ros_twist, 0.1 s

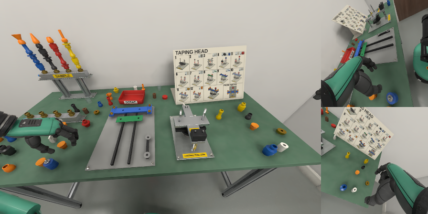R 458 -378 217, 0 0 -100, 98 18 -1, 53, tips 15 0 124, 15 93 125, 6 44 74, -10 40 66, -22 39 60. L 284 412 68, -1 0 -100, -69 72 1, 50, tips 15 -15 124, 24 -79 125, 6 -79 125, -10 -40 66, -22 -39 59. Base. Head 12 31. Camera 163 18 407, 74 18 -65, 20 -98 -4

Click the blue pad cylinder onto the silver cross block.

right_twist: {linear: {x: 0.000, y: 0.000, z: 0.000}, angular: {x: 0.00, y: 0.00, z: 0.00}}
right_gripper: {position: 0.053}
right_thumb: {thumb_x: 0.000, thumb_y: 0.000, thumb_z: 0.000}
right_index: {index_x: 0.000, index_y: 0.000, index_z: 0.000}
right_middle: {middle_x: 0.000, middle_y: 0.000, middle_z: 0.000}
right_ring: {ring_x: 0.000, ring_y: 0.000, ring_z: 0.000}
right_little: {little_x: 0.000, little_y: 0.000, little_z: 0.000}
left_twist: {linear: {x: -0.014, y: 0.012, z: 0.018}, angular: {x: 0.00, y: 0.00, z: -0.60}}
left_gripper: {position: 0.049}
left_thumb: {thumb_x: 0.000, thumb_y: 0.000, thumb_z: 0.000}
left_index: {index_x: 0.000, index_y: 0.000, index_z: 0.000}
left_middle: {middle_x: 0.000, middle_y: 0.000, middle_z: 0.000}
left_ring: {ring_x: 0.000, ring_y: 0.000, ring_z: 0.000}
left_little: {little_x: 0.000, little_y: 0.000, little_z: 0.000}
cmd_vel: {linear: {x: 0.000, y: 0.000}, angular: {z: 0.00}}
head: {pan: 0.00, tilt: 0.00}
